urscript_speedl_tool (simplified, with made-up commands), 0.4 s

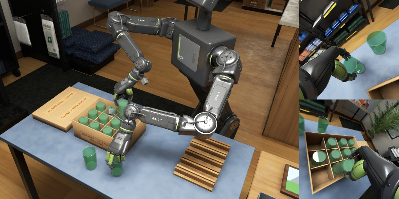R -106 810 1057, 0 100 0, -96 0 -28, 28, tips 15 17 124, 15 75 125, 7 45 63, -10 43 56, -22 42 51. L -112 889 761, 1 100 0, 49 0 87, 55, tips 15 -11 125, 23 -82 126, 6 -81 125, -10 -40 66, -22 -39 60. Base. Camera 981, 2 60 80, 100 -3 0

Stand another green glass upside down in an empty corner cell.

right: speedl(in_tool([0.002, -0.001, 0.137, 0.00, 0.00, 0.00]), a=5)
right: rq_move(223)
right: set_thumb([0.000, 0.000, 0.000])
right: set_index([0.000, 0.000, 0.000])
right: set_middle([0.000, 0.000, 0.000])
right: set_ring([0.000, 0.000, 0.000])
right: set_little([0.000, 0.000, 0.000])
left: speedl(in_tool([0.000, -0.001, 0.018, 0.00, 0.00, 0.00]), a=5)
left: rq_move(164)
left: set_thumb([0.004, -0.053, -0.010])
left: set_index([-0.003, 0.016, -0.002])
left: set_middle([0.000, 0.016, -0.005])
left: set_ring([0.000, 0.000, -0.007])
left: set_little([0.001, -0.001, -0.004])
set_base([0.000, 0.000, 0.000])
